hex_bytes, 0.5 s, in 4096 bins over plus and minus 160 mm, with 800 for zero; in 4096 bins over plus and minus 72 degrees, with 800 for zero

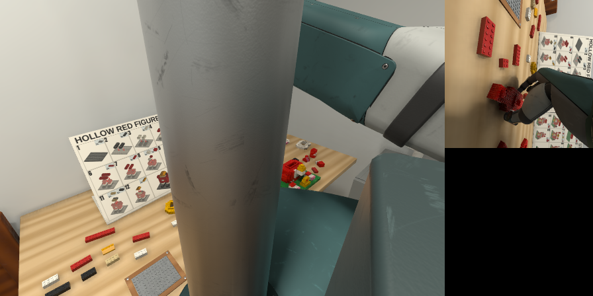R -17 515 488, 23 78 58, -96 9 26, 35, tips 15 12 124, 15 78 125, 6 45 63. Base. Camera 533, -1 47 88, 100 3 0

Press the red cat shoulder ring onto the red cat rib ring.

7FC8078008688F98A6CC28008008007F681480D800800800800800800
